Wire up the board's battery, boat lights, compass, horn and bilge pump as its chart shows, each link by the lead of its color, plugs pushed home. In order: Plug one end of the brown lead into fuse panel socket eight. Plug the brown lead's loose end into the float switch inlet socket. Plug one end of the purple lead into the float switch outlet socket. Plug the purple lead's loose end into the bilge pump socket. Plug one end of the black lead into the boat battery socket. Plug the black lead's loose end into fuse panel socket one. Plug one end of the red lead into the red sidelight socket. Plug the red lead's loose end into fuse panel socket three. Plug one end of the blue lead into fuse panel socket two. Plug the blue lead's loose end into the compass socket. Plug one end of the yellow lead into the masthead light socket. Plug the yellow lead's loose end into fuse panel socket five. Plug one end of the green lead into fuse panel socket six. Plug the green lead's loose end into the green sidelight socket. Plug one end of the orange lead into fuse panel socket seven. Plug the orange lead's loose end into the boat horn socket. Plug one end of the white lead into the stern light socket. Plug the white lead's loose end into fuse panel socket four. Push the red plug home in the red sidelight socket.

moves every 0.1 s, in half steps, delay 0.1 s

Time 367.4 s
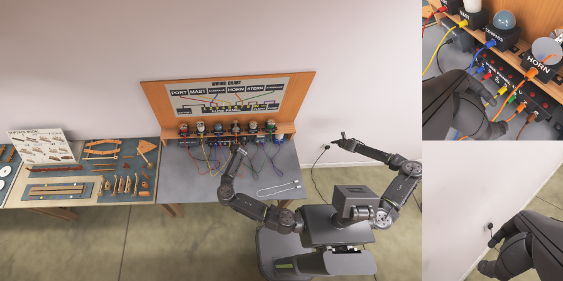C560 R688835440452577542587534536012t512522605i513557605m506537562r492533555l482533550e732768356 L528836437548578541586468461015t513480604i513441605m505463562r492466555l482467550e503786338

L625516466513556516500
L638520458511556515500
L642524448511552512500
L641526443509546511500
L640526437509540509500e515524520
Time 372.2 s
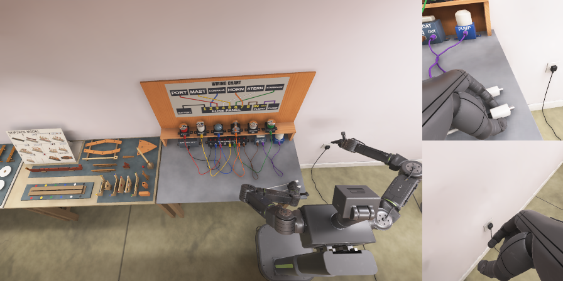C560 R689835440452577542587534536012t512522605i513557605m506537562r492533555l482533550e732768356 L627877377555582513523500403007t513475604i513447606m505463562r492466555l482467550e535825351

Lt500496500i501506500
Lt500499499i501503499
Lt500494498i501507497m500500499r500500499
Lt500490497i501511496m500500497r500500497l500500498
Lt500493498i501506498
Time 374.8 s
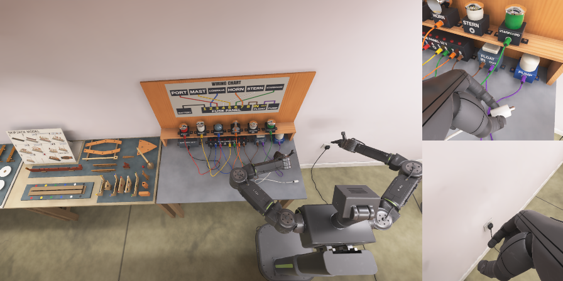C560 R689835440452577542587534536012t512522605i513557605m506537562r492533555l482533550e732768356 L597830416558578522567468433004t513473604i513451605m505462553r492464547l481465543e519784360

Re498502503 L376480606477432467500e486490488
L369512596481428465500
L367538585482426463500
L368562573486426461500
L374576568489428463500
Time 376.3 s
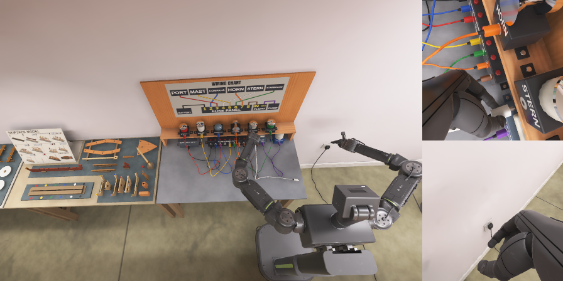C560 R689835440452577542587534536012t512522605i513557605m506537562r492533555l482533550e732768356 L555841457557560556571429504004t514473604i513451605m505462553r492464547l481465543e524789362

Lm500501502
Lr500501502
L501498498
L498500506498504499500
L496500517497506500500
L496500519497506500500
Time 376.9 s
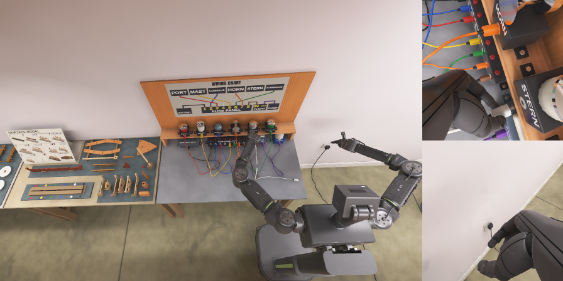C560 R689835440452577542587534536012t512522605i513557605m506537562r492533555l482533550e732768356 L556841458557560556571429503004t514473604i513450606m505463555r492465550l482465544e524789362

L497500518
L500498514
L499498512
L500498507
hold
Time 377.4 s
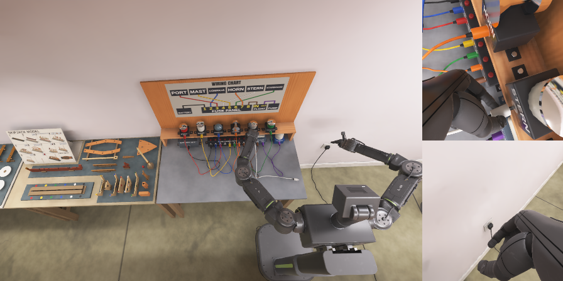C560 R689835440452577542587534536012t512522605i513557605m506537562r492533555l482533550e732768356 L555841462559561553571430502004t514473604i513450606m505463555r492465550l482465545e528790365

Lt501495499i501506498m500500501l500501501
Lt501494498i501507497l500501500
Lt501493498i501509497m500500499r500500499
Lt502491497i502510497r500499498l500499499
Lt502488496i502513495
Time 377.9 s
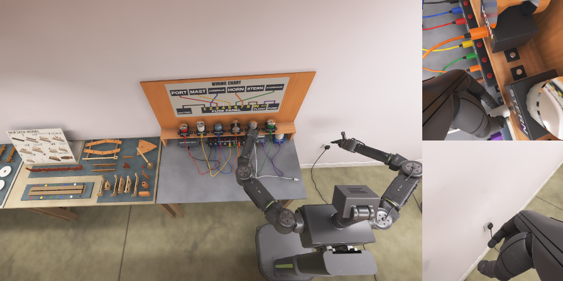C560 R689835440452577542587534536012t512522605i513557605m506537562r492533555l482533550e732768356 L555841462559561553571430502003t513472604i513450605m505463555r492465550l482466545e529790366

L503494502t503479491i504522490
L507492505t504473487i506528485
L510488507i506528485m500499499l500500499
L510488510i506529484r499500499
L509490511
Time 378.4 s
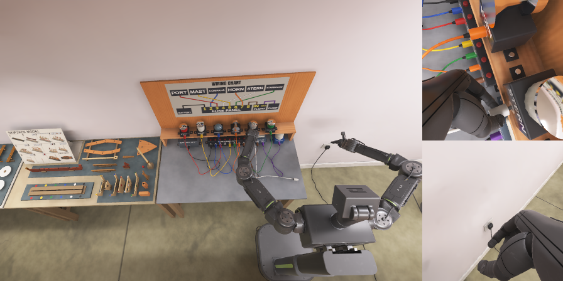C560 R688835440452577542587534536012t512522605i513557605m506537562r492533555l482533550e732768356 L555841462558561553571430503001t513470603i513450605m505463554r492464548l482465544e529790366

L505492513m500500499
L502498514
L500500514
L500500514
L502498514
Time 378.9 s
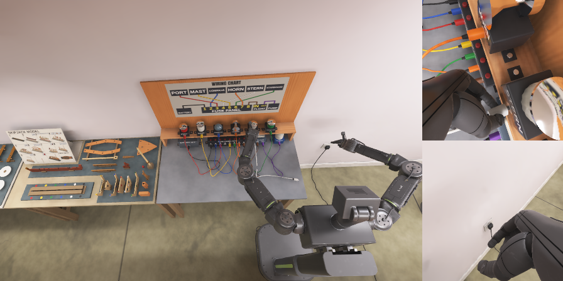C560 R688835440452577542587534536012t512522605i513557605m506537562r492533555l482533550e732768356 L555841463558562553571430503001t512470603i513450605m505462553r491464547l482465543e531790367

L506496512
L509494511
hold
Lt507475488
hold
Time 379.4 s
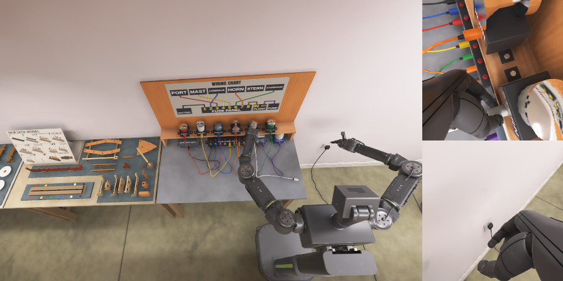C560 R688835440452577542587534536012t512522605i513557605m506537562r492533555l482533550e732768356 L555841465558562553571430503001t511469603i513449605m505462553r491464547l482465543e532790368

hold
L506496502t505481492i504523489
L504498498t502493498i502508497
Lt500501500i500499500
L500498497t500502500
L494490491i499500500
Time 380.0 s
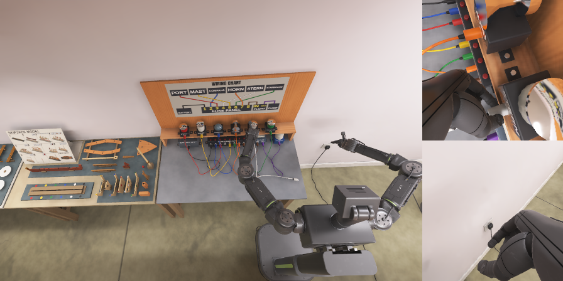C560 R689835440452577542587534536012t512522605i513557605m506537562r492533555l482533550e732768356 L555841464558561553571430503002t512470603i513447606m505462553r491464547l482465543e532790368

L484482481500502500500t500503500i500499500
L476470458500504503500t500505500i500497499m500500501r500501501l500500501
L473464437503508507500t501505501i500497499m500500502r500501504l500501503
L483470424506516519500t501504501m500501506r500501503l500501502e429474448
L501480420510528531500t501503501i500499500m500500505r500501506l501501504e439476452
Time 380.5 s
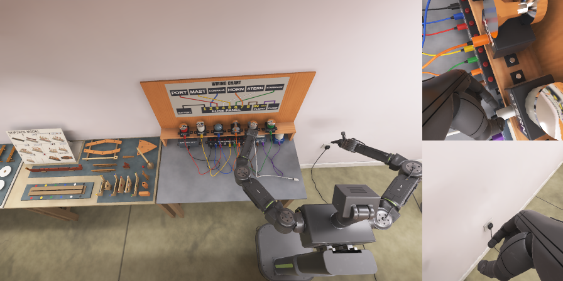C560 R689835440452577542587535536012t512522605i513557605m506537562r492533555l482533550e732768356 L553837460558562553572431501009t512475603i513444605m505462554r491465549l481465544e525788364

L514488422513536541500m500500503
L523494426513538544500m500500502l500500502
L524496431512536542500r500500502l500500501
L521496439511532537500m500500502l500500501
L517498451508526530500m500500502
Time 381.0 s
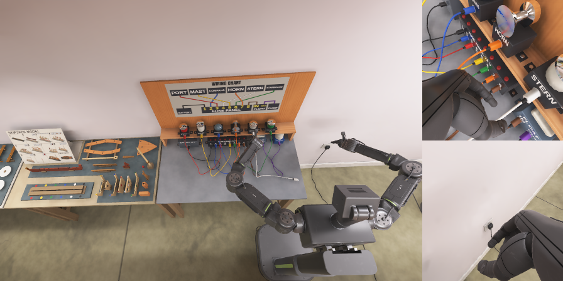C560 R689835440452577542587534536012t512522605i513557605m506537562r492533555l482533550e732768356 L554835446552571547585451480012t513478604i513443605m506463559r491466555l482466548e514784354

L515498462507520522500
L510498475504514515500m500500502l500500501
L505498486
L502498494
Ll501501500
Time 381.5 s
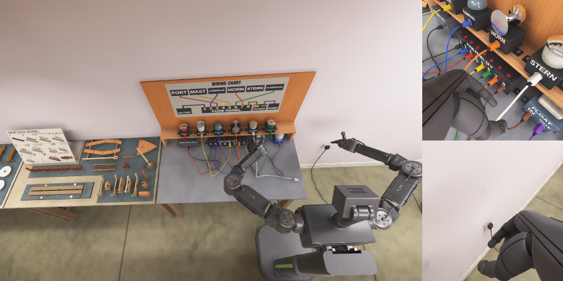C560 R689835440452577542587534536012t512522605i513557605m506537562r492533555l482533550e732768356 L556835438547577544588466466012t513478604i513443605m506463562r491466555l481466549e511784351

hold
hold
L522504486502508501500t500502500i500499500
L545510475504520505500l500500501
L574518457506532509500
L597524446508542513500e507510507
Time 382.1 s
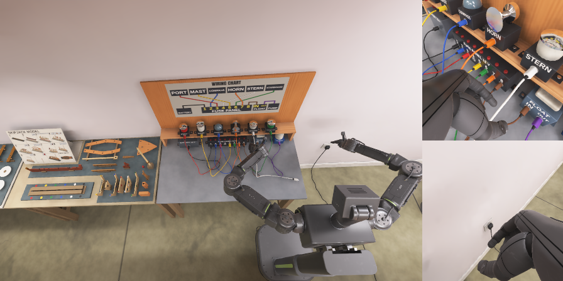C560 R689835440452577542587534536012t512522605i513557605m506537562r492533555l482533550e732768356 L560836436548577541586468461014t512479604i513442605m506463562r491466555l482467550e511784351

L614530432508548516500e514512515
L625534424511552515500e517518517
L629538415511554515500e522526521
L628540409511552512500e525528523
L622542403512550511500e532534525
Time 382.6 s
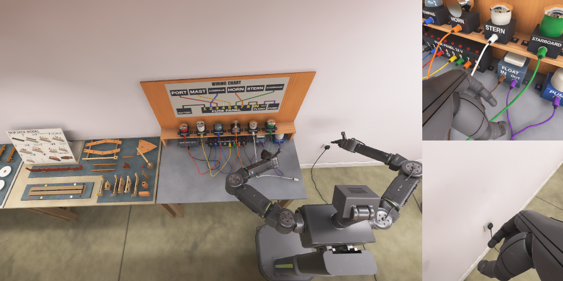C560 R689835440452577542587534536012t512522605i513557605m506537562r492533555l482533550e732768356 L583843422551580531571480433015t512480604i513442605m506463562r491466555l482467550e514787353

L619544398513548509500e536540525
L614546394513546509500e539546525
L612548390513544506500e545550527
L607548387513542506500e549556525
L601548385514542505500e551558521
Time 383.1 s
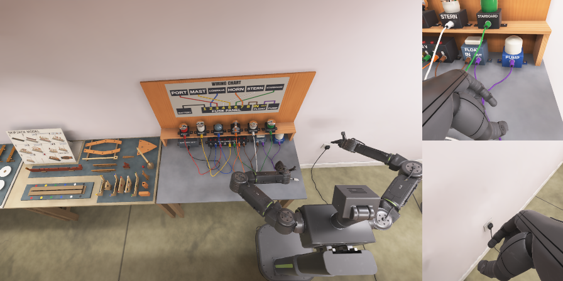C560 R689835440452577542587534536012t512522605i513557605m506537562r492533555l482533550e732768356 L606852402554582521548491412015t512480604i513442605m506463562r491466555l482467550e521795358

L589548391512538504500e550558516
L576548402510532503500e548556512
L556546424506524502500
L537542448504516501500
L520530472503510500500
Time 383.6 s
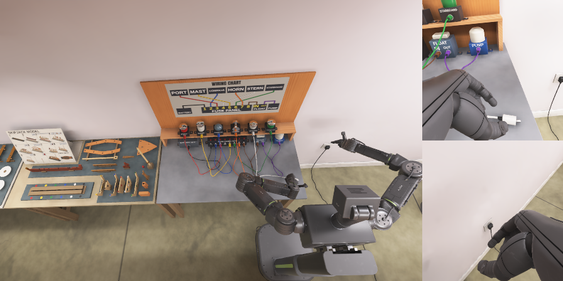C560 R689835440452577542587534536012t512522605i513557605m506537562r492533555l482533550e732768356 L621861383555582515527499404015t512480604i513442605m506463562r491466555l482467550e531806361

hold
L502506494
hold
hold
hold
L494494513500528500500
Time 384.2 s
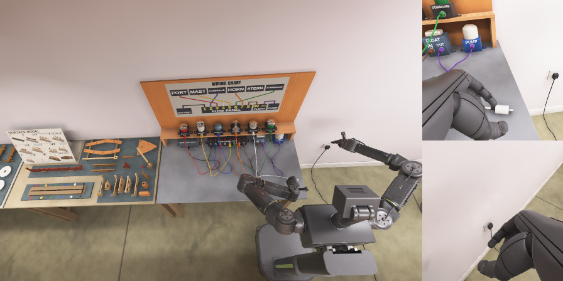C560 R689835440452577542587534536012t512522605i513557605m506537562r492533555l482533550e732768356 L623865381556582514524500403015t512480604i513442605m506463562r491466555l482467550e532810361

L490490525500554500500e454430502
L485494536500576500500e449408503
L483500537500582500500
L485502528500562500500
hold
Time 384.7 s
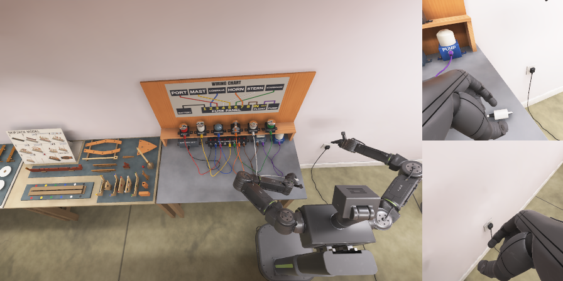C560 R689835440452577542587534536012t512522605i513557605m506537562r492533555l482533550e732768356 L622864385557582495491500400015t512480604i513442605m506463562r491466555l482467550e526799361

L494498505500516500500
hold
L498498499
hold
L500500500
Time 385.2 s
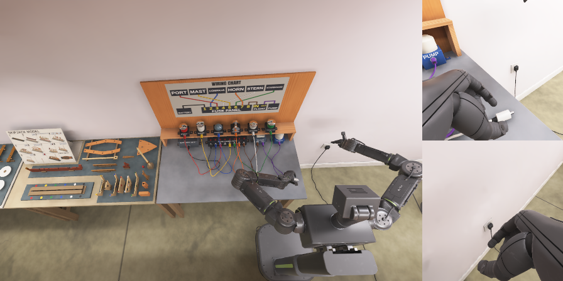C560 R689835440452577542587534536012t512522605i513557605m506537562r492533555l482533550e732768356 L621865387555582486475500403015t512480604i513442605m506463562r491466555l482467550e525794362

L505506503
L510516507500502500500
L517528514
L522538521500504500500
L521548519
